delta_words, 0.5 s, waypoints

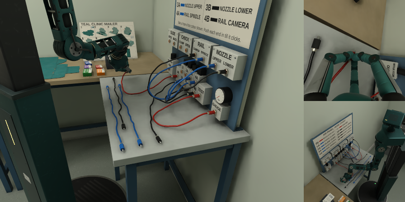R -137 377 1134, 31 67 68, 91 -42 0, 0, tips 0 -11 150, 0 0 145, -11 6 151. Base. Camera 444, 1 46 89, 100 -2 0

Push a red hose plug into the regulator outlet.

R right 66 up 77 away 10 tipnear 4 cw 21 tipright 5 open 11t500520488i486492488m525485481 B500500499
